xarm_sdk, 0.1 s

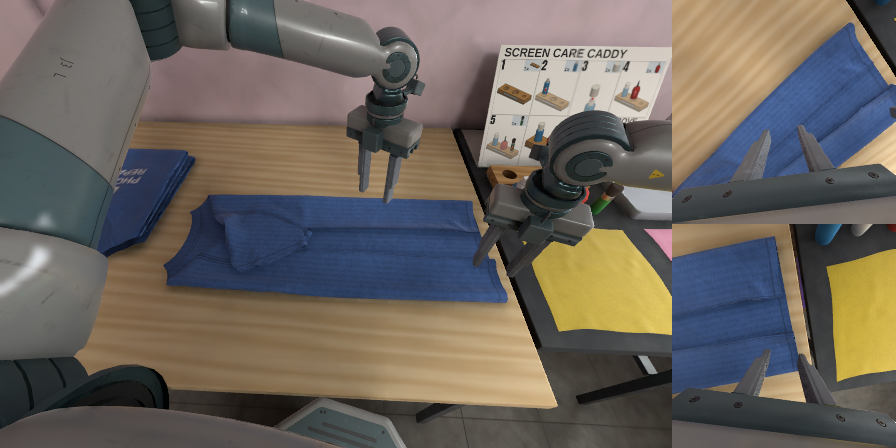R 488 -198 61, 0 0 -100, -13 -99 0, 50. L 589 53 97, -5 -2 -100, -38 -92 4, 50. Base. Head 15 50. Camera 130 19 527, 62 17 -77, 26 -97 0
right.set_servo_cartesian([488.1, -197.6, 60.9, 179.9, 0.1, -7.3])
right.set_gripper_position(330)
left.set_servo_cartesian([588.7, 53.0, 97.4, 177.6, 2.1, -22.5])
left.set_gripper_position(330)
base.move(0.0, 0.0, 0.0)
head.move(14.9, 50.0)

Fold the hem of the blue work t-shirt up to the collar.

right.set_servo_cartesian([480.8, -198.5, 58.3, 180.0, 0.2, 1.4])
left.set_servo_cartesian([613.7, 3.2, 95.4, 179.0, 1.0, -12.4])
base.move(0.0, 0.1, 0.0)
